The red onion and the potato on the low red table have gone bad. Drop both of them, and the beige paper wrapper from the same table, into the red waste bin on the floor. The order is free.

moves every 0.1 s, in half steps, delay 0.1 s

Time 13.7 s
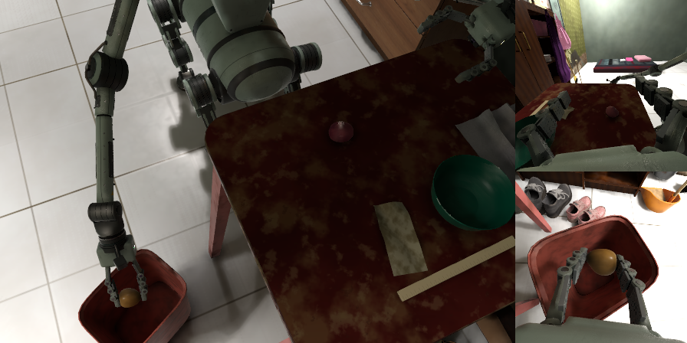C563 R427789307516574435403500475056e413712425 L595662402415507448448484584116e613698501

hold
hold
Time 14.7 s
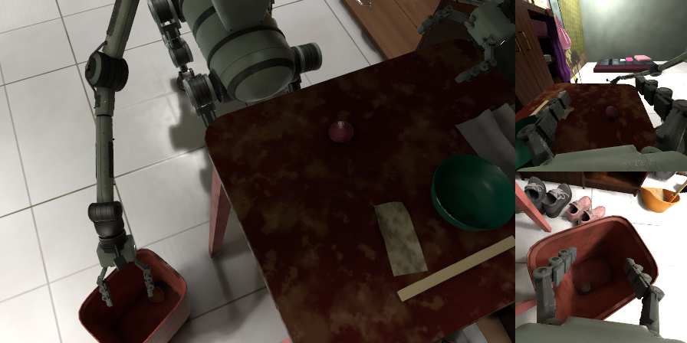C563 R427788306516574435403500475090e413712425 L595662402415507449448484584116e613698501

hold
hold
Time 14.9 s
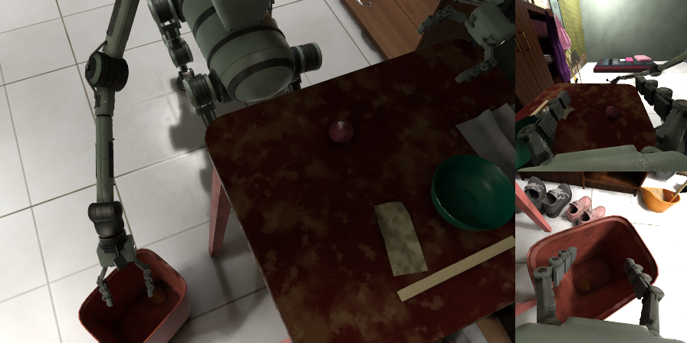C563 R427788306516574435403500475090e413712425 L595662402415507449448484584116e613698501

hold
hold
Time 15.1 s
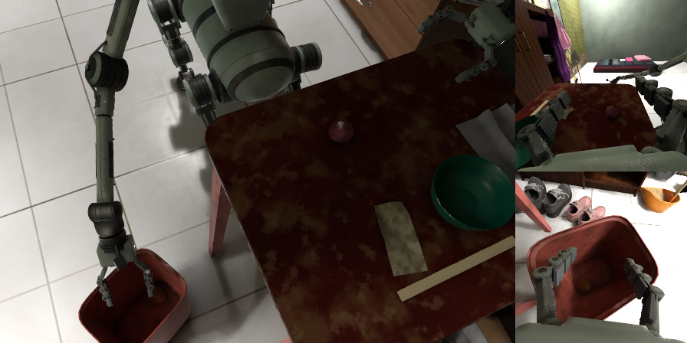C563 R427788306516574435403500475090e413712425 L595662402415507449448484584116e613698501

hold
hold
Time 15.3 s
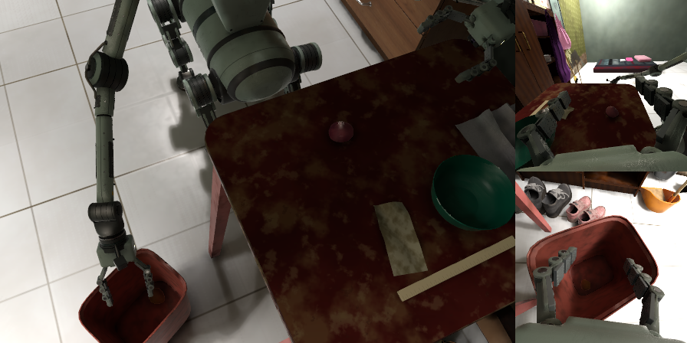C563 R427788306516574435403500475090e413712425 L595662402415507449448484584116e613698501

R508482507502498500500
R515464515502496500500e470506526
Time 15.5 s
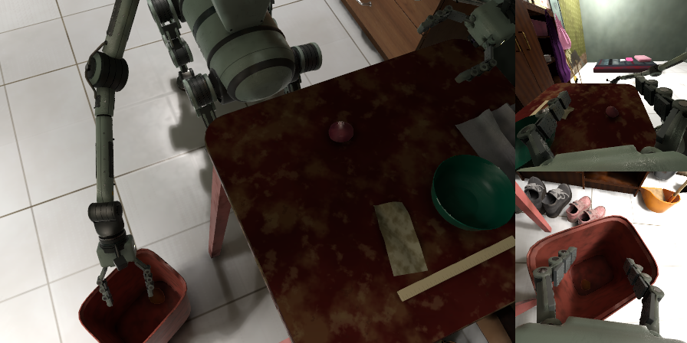C563 R427788307516575435403500475090e413712425 L595663402415507449448484584116e613698501

R522444524500494500500e457506535
R530432528500490500500
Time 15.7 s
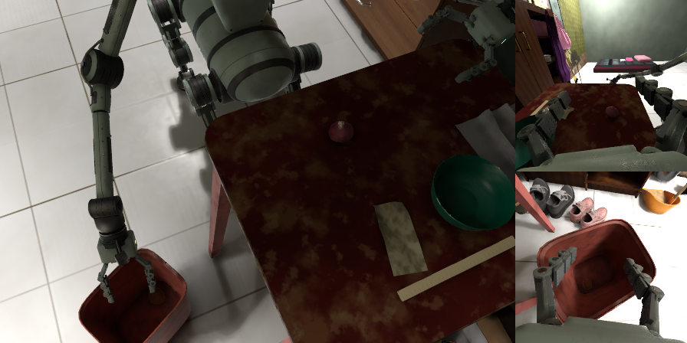C563 R429783309517575436404500474090e410713428 L595662402415507449448484584116e613698501

R534418533500488500500
R537414535500488498500
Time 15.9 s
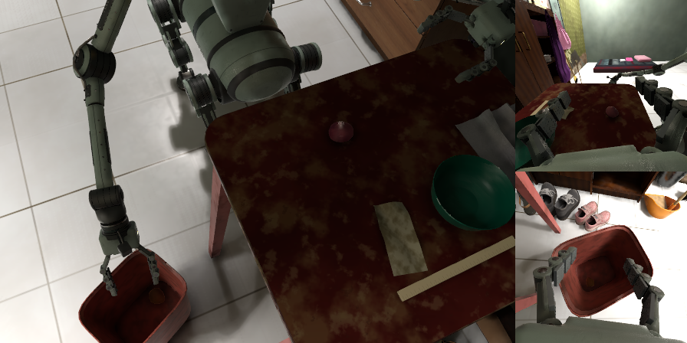C563 R432774312519575437405499470090e404712432 L595662402415507449448484584116e613698501

R539410535502486498500
R541410535502484500500
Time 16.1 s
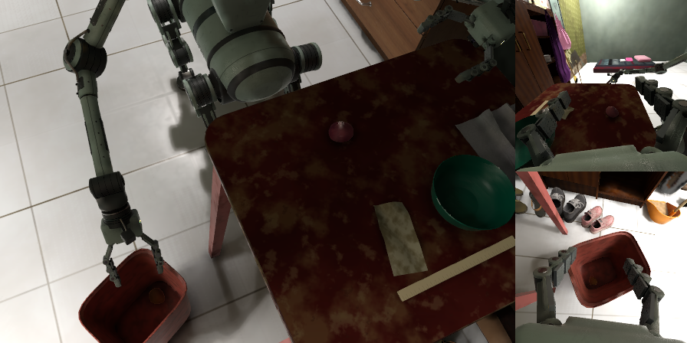C563 R436765316522575437406499466090e399711435 L595662402415507449448484584116e613698501

R541412535500484500500
R543412537502484500500
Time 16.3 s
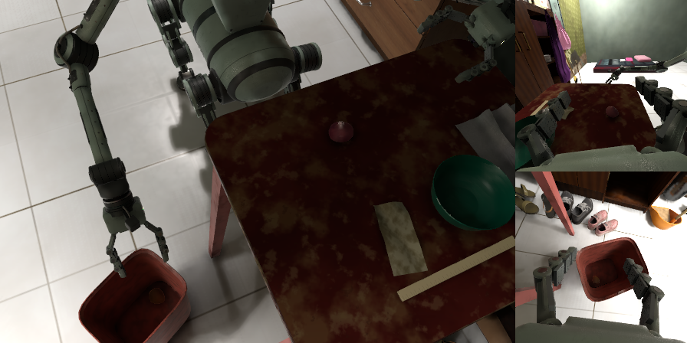C563 R441755320525575439408499460090e394708436 L595662402415507449448484584116e613698501

R543412537502482500500
R545410536502482498500e482476497
